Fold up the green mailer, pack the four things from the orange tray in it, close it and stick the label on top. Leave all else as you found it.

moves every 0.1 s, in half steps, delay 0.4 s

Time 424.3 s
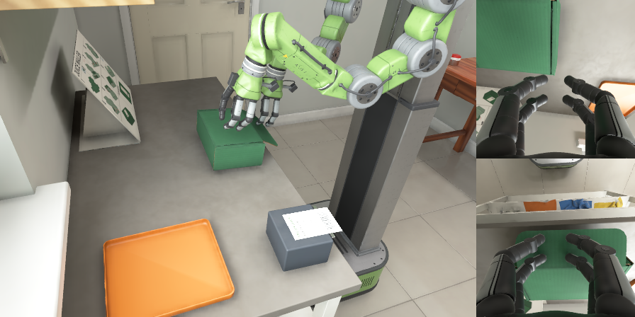C536 R520641498478597493529500404032t518476646i518524647m482523645r482477645e580604558 L493615449469595503530513405025t518521646i518480646m482479646r482520646e578592460

R501492504503500488500m500504502r500497502 L438528549515502492500
R507476504505500483500m500504502r500496502 L438540561507500498500
R517458505506500481500 L443546569
R528450510508500479500 L456556558
R534450512508500479500m500500499 L476566539
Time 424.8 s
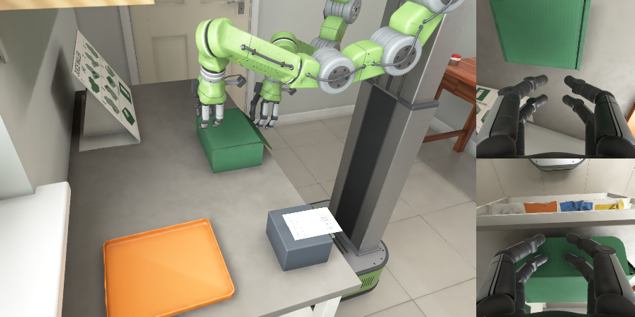C536 R520643498480598494529500404032t518476646i518524647m482522646r482478646e580604558 L476617456489595530527532409025t518521646i518480646m482479646r482520646e555579454

R536458511506500479500m500499499r500501499 L494570521
R535470508506500479500 L504568509
R526484505506500481500 L513558504
R514496502504500487500 L522538504
R506500502502500492500m500499500 L523520507
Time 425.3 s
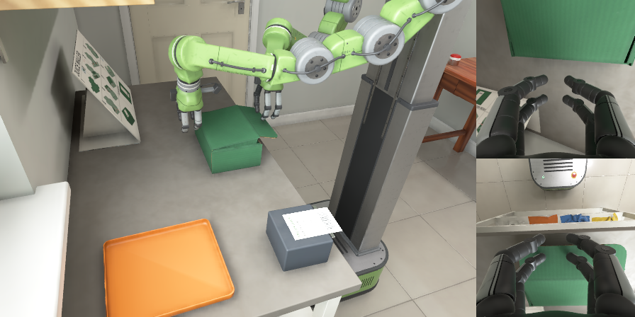C536 R525634500496600499529500404032t518476646i518524647m482526648r482475648e576597554 L463630470492594533528534410025t518521646i518480646m482479646r482520646e545576459

R504500501e500474500 L519510506e512516503
L513504504e506512500
hold
hold
hold
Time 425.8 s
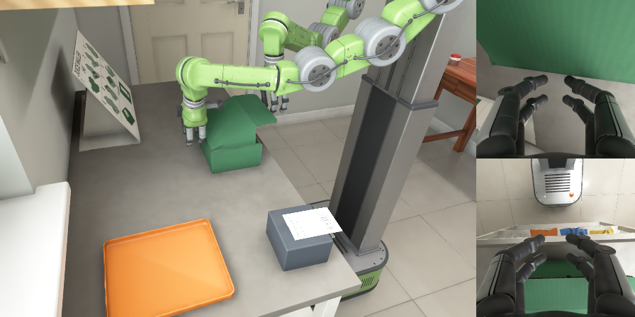C536 R530630501509600503529500404032t518476646i518524647m482525647r482476647e575589554 L466642471490594533528534410025t518521646i518480646m482479646r482520646e549582460

hold
hold
R494496500501498498500
R485492500501498496500
R482498497 L502500501
R483508495
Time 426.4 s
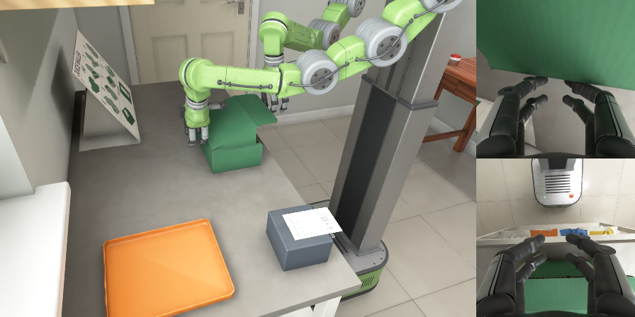C536 R530630501510599503529500404032t518476646i518524647m482524647r482476647e576587554 L467643472490594533527534410025t518521646i518480646m482479646r482520646e550584460

R483516495 Lt501499500
R479518494e485502487 Le498500499
R473516492499500502500e483500487
R467512491498500506500r500501499 Li500499500
R464508489497500510500
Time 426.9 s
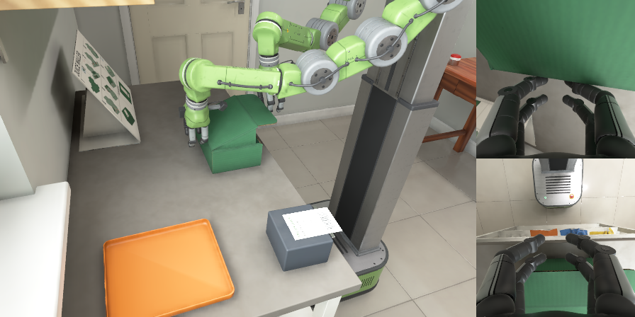C536 R527631500512599504530500405032t518476646i518524647m482524647r482475647e573586552 L467643472490594533527534410025t518521646i518480646m482479646r482520646e550584460

R462504489496502513500m500501499
R462502489495502517500
R462502489494500521500
R464502489493500523500m500501500
R465504490493500523500r500500501
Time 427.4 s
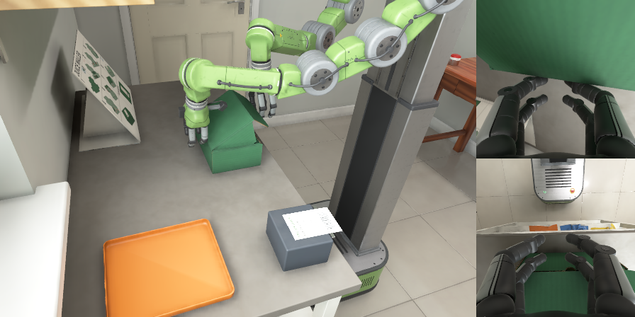C536 R520635498509600503530500405032t518476646i518524647m482523647r482476646e569588549 L467643472490594533527534410025t519520647i518480646m482479646r482520646e550584460

R469502491494500521500m500501501 Lt500500501
R476502491494500515500
R483500495495500509500 Lt499500500
R488500497 Li500500501
hold
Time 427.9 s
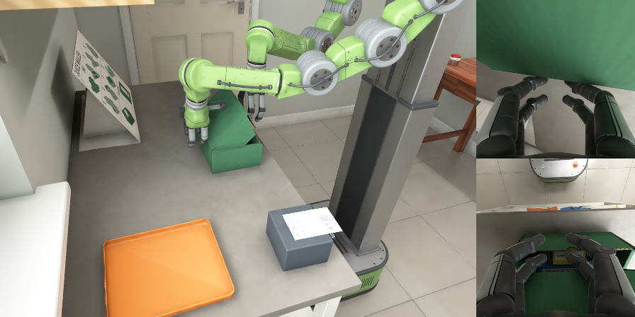C536 R509636495491600498530501405032t518476646i518524647m482524646r482477646e569593548 L467643472490594533527534410025t519520647i518479646m482479646r482520646e550584460

hold
R513500504r500499500
R525502507
R521502506 Lt501500500i500499500
hold
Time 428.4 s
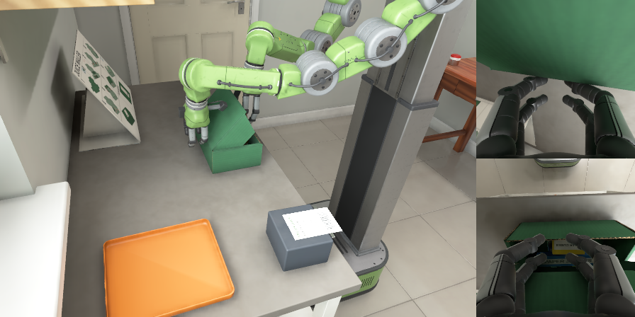C536 R504636493483598495530500405032t518476646i518524647m482524647r482476647e569595548 L467643472490594533527534410025t518520647i518480647m482479646r482520646e550584460

R504500501
Rm500499500r500500499
L504496501
L498486499
L492472498
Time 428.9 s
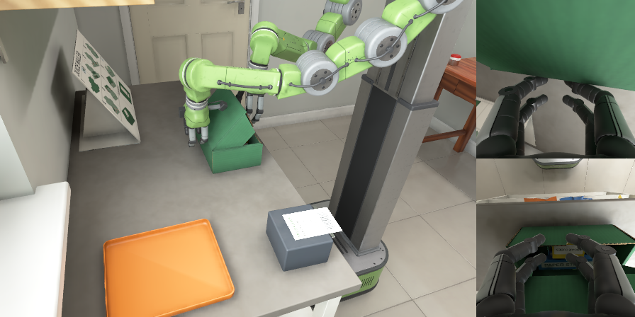C536 R507636494483598494530500405032t518476646i518524647m482524647r482475647e571595550 L467643472490594533527534410025t519521647i518480647m482479646r482520646e550584460

L495448494500498500500
Rr500501500 L507430492
L526416491i500500499
Rr500500501 L543412494
L566424501
L578442504
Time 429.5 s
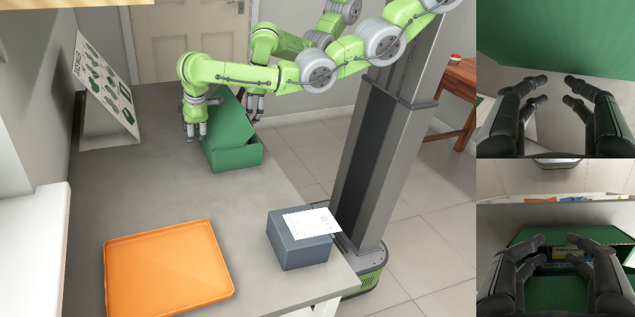C536 R508636494483598494530500405032t518476646i518524647m482524647r482476646e571595550 L466637471490594533528534410026t519521647i518479647m482479646r482520646e549582460

L573462507
L556478508
Re497502497 L532490505e522494502
Rm500501500 Le508490500
hold
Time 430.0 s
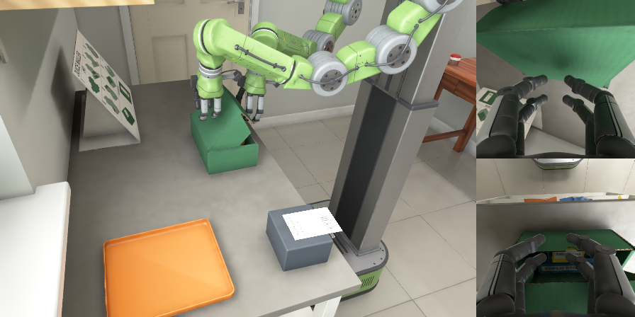C536 R507637494483598494530500405032t518476646i518524647m482524647r482476647e571595550 L478618470489594533528535411026t519521647i518479646m482479646r482520646e557585460

hold
Rr500501499 Lt500502500
R492496498 L502506501
R479496494500500500500 L498512499500498500500t500503500
R473496492 L496518499t500504501
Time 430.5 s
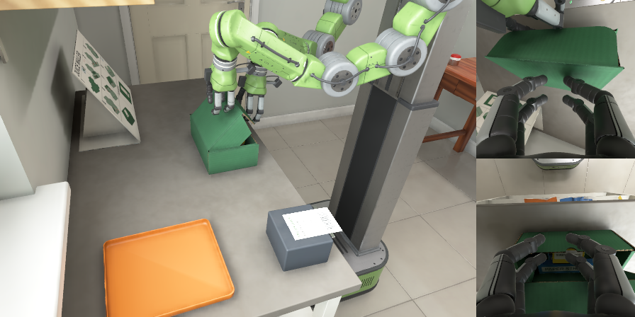C536 R508637495483598495530500405032t518476646i518524647m482524647r482476647e571596550 L485614471489594533528534410024t518519646i518479646m482479646r482520646e563585460

R481496494500500500500 L504522501t501505502
R492496498499500502500 L512524503t501506503
R500496500499500504500r500499501 L515522504t501507503
R502496501496502507500 L517520505t501507503
R502498501495502509500 L515520504
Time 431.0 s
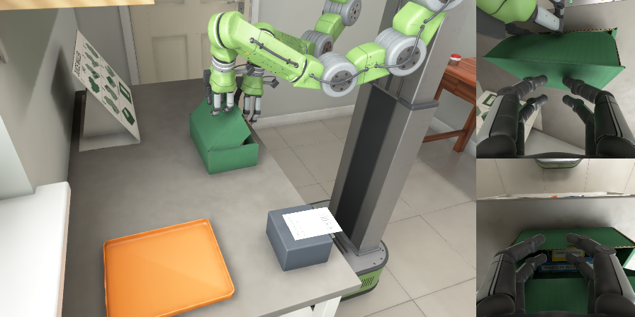C536 R505637494483598495531500405032t518476646i518524647m482524647r482477646e569595548 L484616471489594532529534411022t518517645i518479646m482479646r482520646e562585460

R504498501497500510500 L513520504t500506502
R506500502497500510500 L512522503
R508500502497500510500m500500499 L510520503
R508500502498500508500 L510520503
R506498502498500506500 L508518502
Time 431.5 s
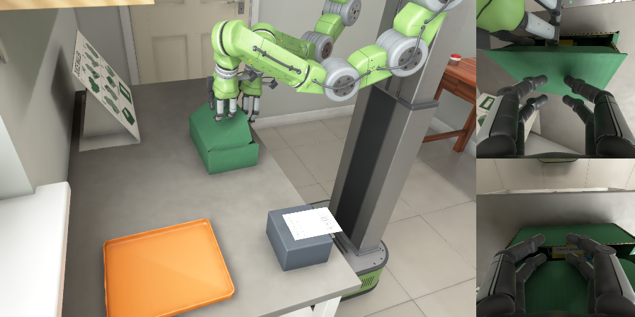C536 R504637494479598493531500405032t518476646i518524647m482524647r482476647e570596549 L487620471489594533529534411025t519520647i518479646m482479646r482520646e565589461

L506512502
hold
Lt500503501
Rm500500501
hold
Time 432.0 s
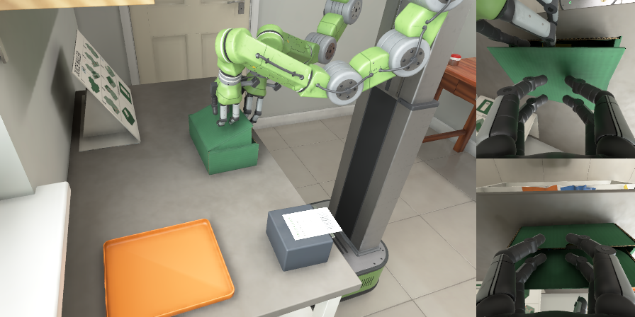C536 R505637494473596492531500405032t518476646i518524647m482524646r482476647e574598552 L489625472489594533529534411026t519521647i518479646m482479646r482520646e568591461

Rm500500501
R505496504499498502500 Lt500502500
R510492509499494502500
R519482512500494500500 Lt500501500
R528474512
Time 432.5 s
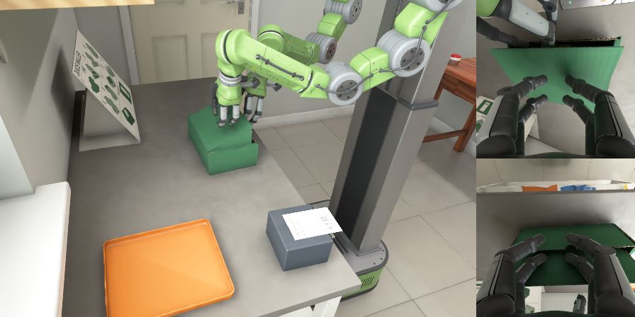C536 R505637494472596491531500405032t518476646i518524647m482524646r482476647e574598553 L489625472489594532529534411027t518522647i518479646m482479646r482520646e568592461

R528476510500500500500 L504506501500496500500
R526480510499500502500 L504512499500492500500
R532476511499500504500 L510516503
R538470513498500506500 L513516504
R536472513498500506500 L519518507
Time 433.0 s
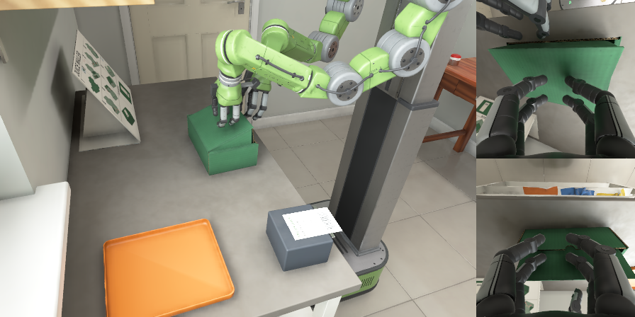C536 R509633496472596490534500406032t518476646i518524647m482524647r482476647e577598555 L489625472489594532529534411026t518521647i518479646m482479646r482520646e568592461

R528480510499500504500 L521518508t501501500
R515488506 L519520507
R506496502 L517522505
L515520504t501501501
L513518504t500501501
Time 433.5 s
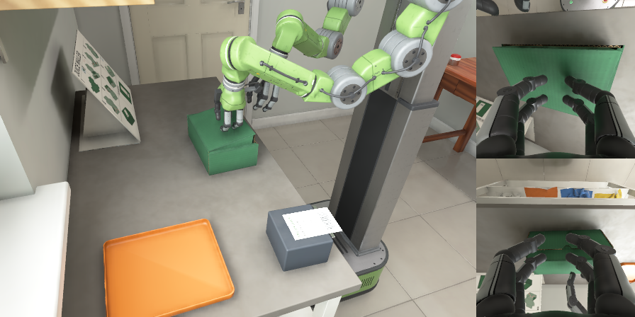C536 R517627499468594489534500406032t518476646i518524647m482524647r482476647e582597561 L492630473488594532532534412026t518521647i518479646m482479646r482520646e571595462

L510514503
R502498501 L506512502
L504510501
L502508501t500502501
hold
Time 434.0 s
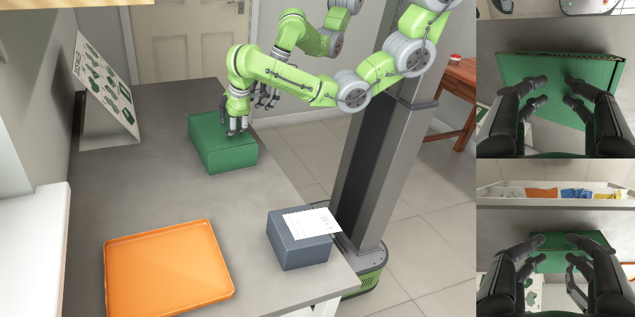C536 R518626499468594489534500406032t518476646i518524647m482524647r482476647e583596562 L495635474488594532532534412025t519520647i518479646m482479646r482520646e576598463

hold
R500486500t500501500i500499500m500499500r500501500 L505488489484512520500t500504501r500502501
R499472502 L507472475467526542500r500503501
R490464505501496498500e492474491 L509460467455534554500r500502501e543518508
R479464507503490497500 L511458462446536555500t500499500
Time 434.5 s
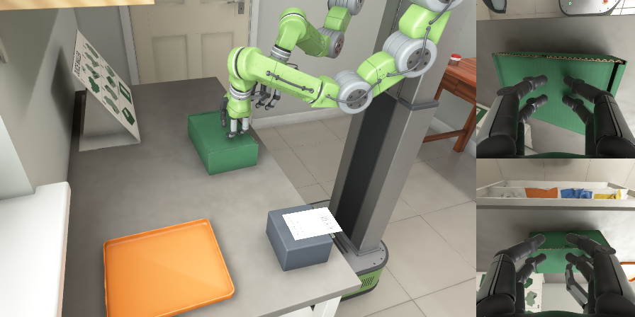C536 R518626499468594489534500406032t518476646i518524647m482524647r482476647e583596562 L496636474488594532532534412024t519519646i518479646m482479646r482519646e576598463

R459474511506482495500 L511460455441536554500
R442488514506476493500 L509460448435536546500
R433496516509474492500 L506456435429536538500r500499499
R431498515509474492500 L507456425423534530500
R433498516509472492500 L507456410416530524500
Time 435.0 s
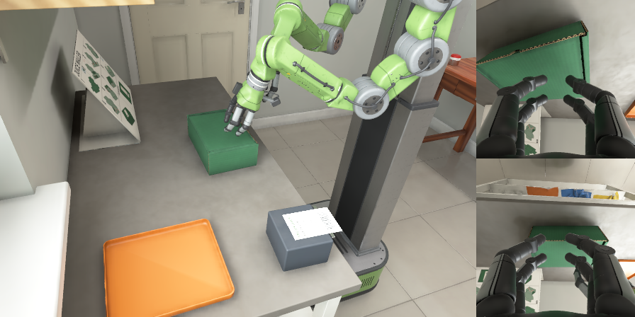C536 R515619500470595488539501408030t518477646i518523647m482523647r482477647e581592560 L497628466457590506499506400027t519522647i518479646m482479646r482522647e590604466

R435498517509472492500 L509456396410526518500
R435496517509474492500 L514458381405522510500
R435496517509474492500 L516460367401516505500
R435496517509474492500 L518462357398510500500
R435496517508472494500 L524462351393504494500
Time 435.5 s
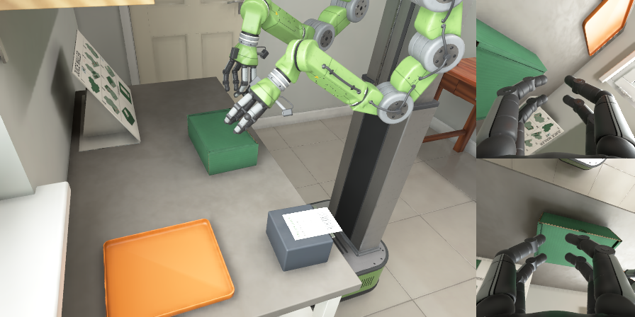C536 R497618504481598489560503420030t518477646i518523647m482523647r482477647e570587552 L497616445430565470476439424026t519521647i518479646m482479646r482521646e609608467

R435496517508472494500 L531464349392500485500
R433496516508474494500 L540466349392496479500
R433496516509474492500 L550468356392494471500
R437498515508474494500 L559474367394490463500
R450498513506480495500 L568484387398490456500
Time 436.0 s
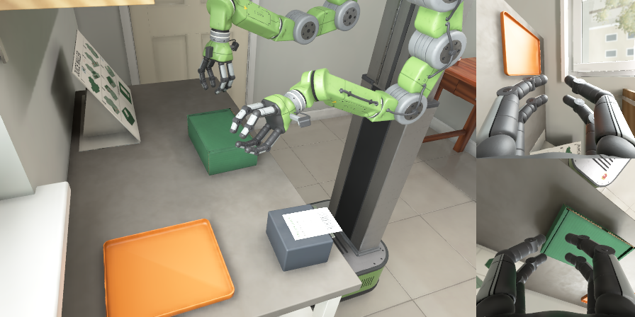C536 R480618509492599493579502438030t518477646i518523647m482523647r482477647e553579546 L502604408424522438469405504026t519521647i518479646m482479646r482521646e620610469

R466498509505486497500 L578494404402490449500
R484496506502492501500 L590508428406492444500
L593518452411494441500
L593532481418496439500
L589544501425498437500
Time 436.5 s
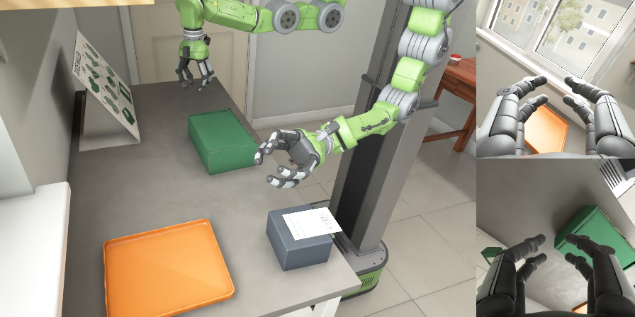C536 R464617512500600499590499456030t518477646i518523647m482523647r482477647e536569542 L515597375427483434443461572026t519521647i518479646m482479646r482521646e617610471

L587556517431502436500
L583560528437506438500
L579564537443510438500
L573566542449512439500
L568566547452516442500
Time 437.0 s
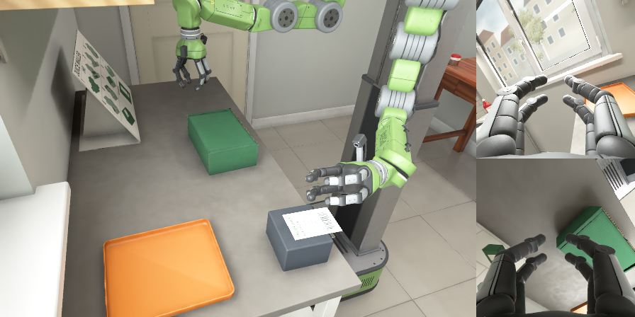C536 R463617513500600499591500459030t518477646i518523647m482523647r482477647e533568542 L539605368417481447446552566026t519521647i518479646m482479646r482521646e615611473

L563564548457520446500
L558562546464522450500
L550558544470522454500
L545552540478524460500
L538544534488526469500
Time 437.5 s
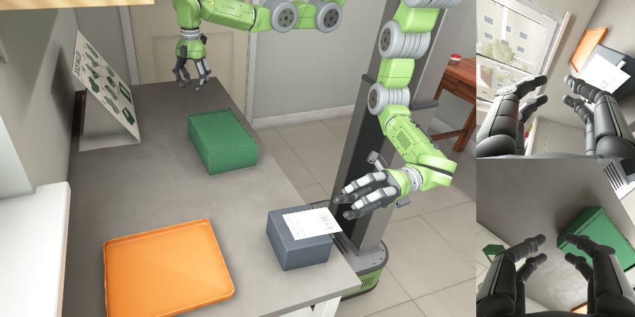C536 R462617513500600499591500459030t518477646i518523647m482523647r482477647e533568542 L558623379408507461493595532026t519521647i518479646m482479646r482521646e613611480

L524526519495518482500
L508508507
hold
hold
hold
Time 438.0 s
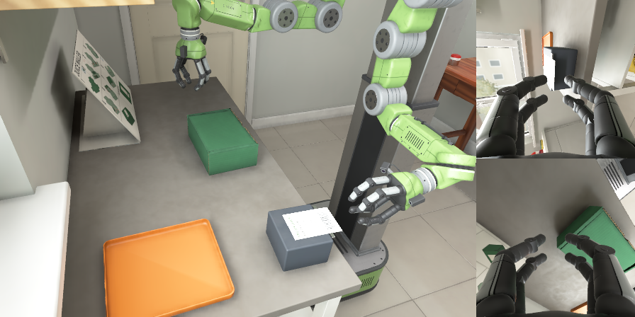C536 R462617513500600499591500459030t518477646i518523647m482523647r482477647e533568542 L570638389409532475531595509026t519521647i518479646m482479646r482521646e610611480

hold
L499498502
L498498501
hold
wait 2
L492500500e502514501
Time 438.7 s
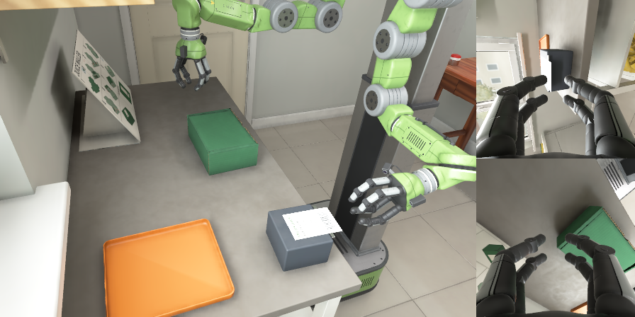C536 R462617513500600499591500459030t518477646i518523647m482523647r482477647e533568542 L570639390409534477533594508026t519521647i518479646m482479646r482521646e611611479

L478504496
L465508492
L455506489500500500500
L457506490
L463502491
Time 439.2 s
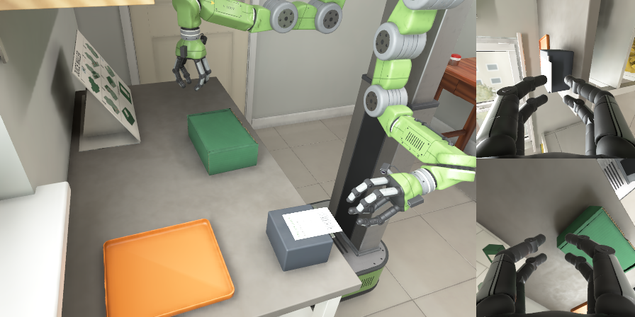C536 R463617513499600499591500459030t518477646i518523647m482523647r482477647e533568542 L568639389409534477533594508026t519521647i518479646m482479646r482521646e611612479

L469500493
L473500494
L480500496
L488500499
L494498500
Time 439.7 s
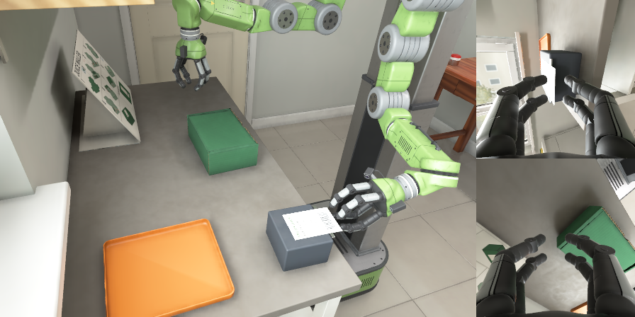C536 R462617513499600500591500459030t518477646i518523647m482523647r482477647e533569541 L557641386409534477533594508026t519521647i518479646m482479646r482521646e613613478

hold
hold
hold
hold
hold
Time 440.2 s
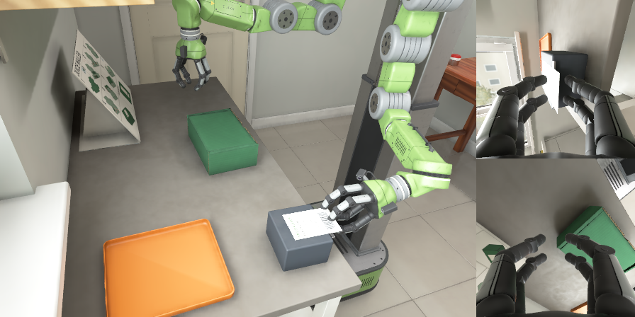C536 R462617513499600500591500459030t518477646i518523647m482523647r482477647e533569542 L553641385409534477533594508026t519521647i518479646m482479646r482521646e614614477

L504500501
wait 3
Lt500494499i500504500m500504500r500496500
hold
Lt500494499m500504500
Lt500495500i500504500m500505500r500496500
Lt500496500i500504500r500496500
Lt500496500m500505500
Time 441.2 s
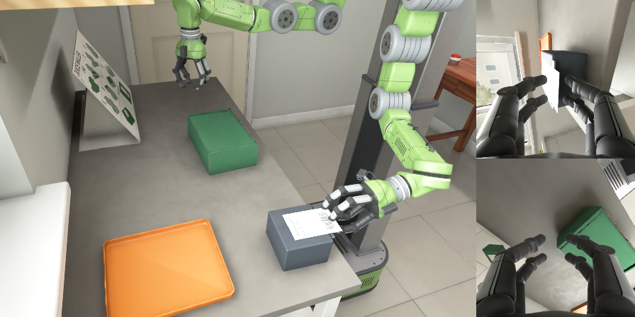C536 R462617513499600499591500459030t518477646i518523647m482523647r482477647e533569541 L553641385409534477533594508025t519520647i518480646m482480646r482520646e614614477

Lt500496500i500504500m500505500r500496500
Lt500496500i500504500m500505500r500496500
Lt500496500m500505500r500496500
Lt500496500i500504500m500505500r500496500
Lt500496500i500504500m500505500r500496500
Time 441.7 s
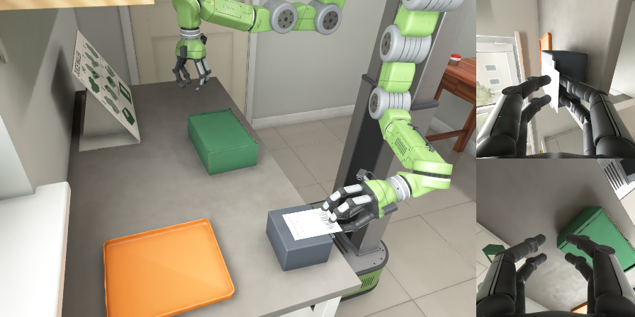C536 R462617513499600500591500459030t518477646i518523647m482523647r482477647e533569541 L553641385409534477533594508011t519512646i518485646m482486646r482514646e614614477

Li500504500m500504500r500496500
Lt500501500i500499500m500500499r500496500
Lt500499500i500501500m500502499r500499500
Lt500495498i500506498m500507497r500495498
Lt500491496i500511495m500513495r500490495
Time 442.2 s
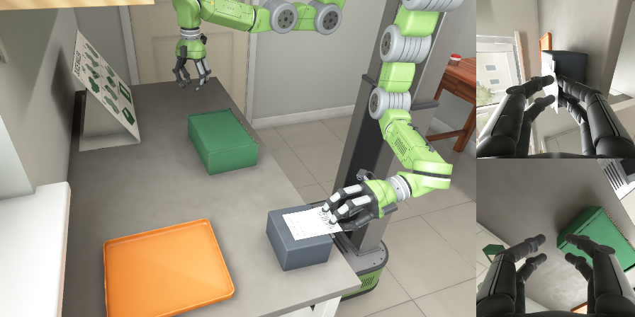C536 R462617513499600499591500459030t518477646i518523647m482523647r482477647e533569541 L553641385409534477533594508000t519506646i518490646m482493647r482509646e614614477

Lt500490495i500514493m500515493r500487493
Li500513494r500488494
hold
Li500512495r500489495
L504496501
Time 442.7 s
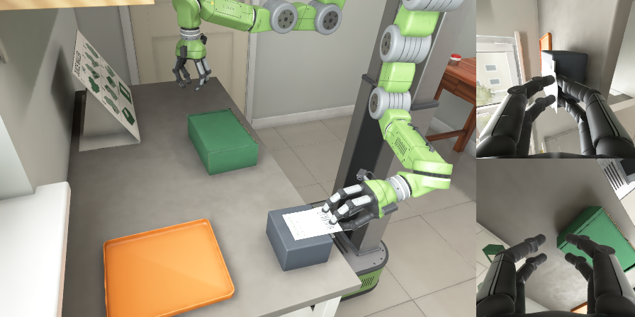C536 R462617513500600499591500459030t518477646i518523647m482523647r482477647e533569541 L553641385409534477533594508000t519506647i518491646m482493647r482507646e614614477

L504492501
L506482502
L508470502
L510456503
L510444503
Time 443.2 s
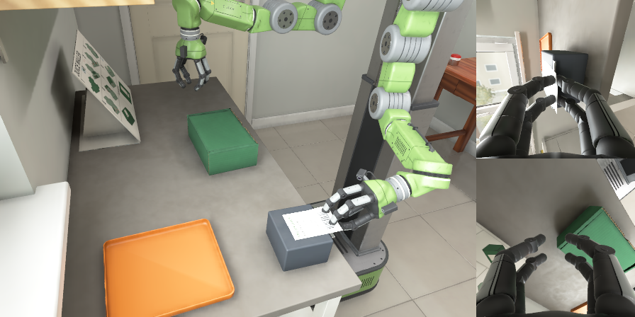C536 R462617513500600499591500459030t518477646i518523647m482523647r482477647e533569542 L553641385409534477533594508000t519505646i518492646m482494646r482506646e614614477

L507436504
L507432504
L508440502
L506454500
L504470501
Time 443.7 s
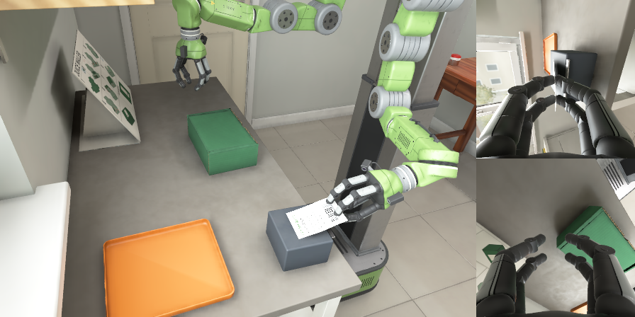C536 R463617513499600500591500459030t518477646i518523647m482523647r482477647e533569541 L555632386409534477533594508000t519504646i518492646m482495646r482506646e613613477

hold
hold
hold
L480498513
L453496526
